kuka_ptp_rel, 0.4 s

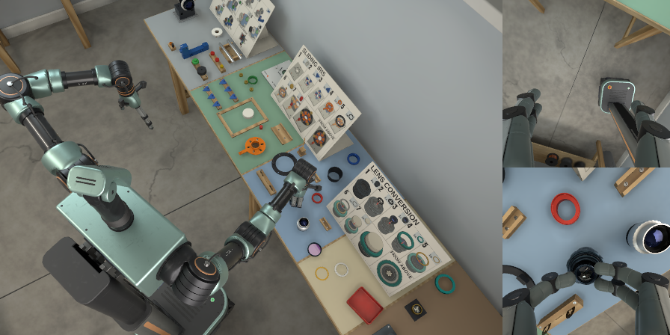R joints 39 -3 61 -2 -100 149, 616 -213 56, 1 0 -100, -85 -53 -1, 23, tips 0 -22 129, 12 18 132, -12 18 131. L joints -6 105 120 -80 77 -61, 396 424 274, 0 0 -100, 0 -100 0, 126, tips 0 75 145, 12 -74 147, -12 -74 147. Torso joints 804. Base. Camera -9 -473 1535, 36 29 -88, 65 -76 1

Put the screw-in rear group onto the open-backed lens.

R: PTP_REL {A1 -0.22, A2 -0.04, A3 0.40, A4 -0.06, A5 0.02, A6 0.37}
R: GRIP(28.3)
R: SET_thumb({thumb_x 0.0, thumb_y -12.9, thumb_z 4.1})
R: SET_index({index_x 0.0, index_y 12.8, index_z 4.9})
R: SET_middle({middle_x 0.0, middle_y 13.3, middle_z 5.9})
L: PTP_REL {A1 0.08, A2 -0.16, A3 0.00, A4 -0.10, A5 0.14, A6 0.00}
